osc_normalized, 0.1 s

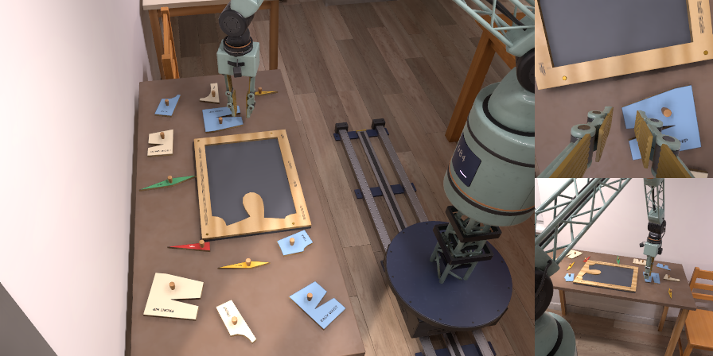R 770 -357 69, 0 0 -100, 95 -30 0, 36. Camera 879 925 1123, -10 -67 -74, -99 15 0

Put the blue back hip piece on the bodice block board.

[0.050, -0.002, 0.001, 0.000, 0.000, 0.000, 0.59]
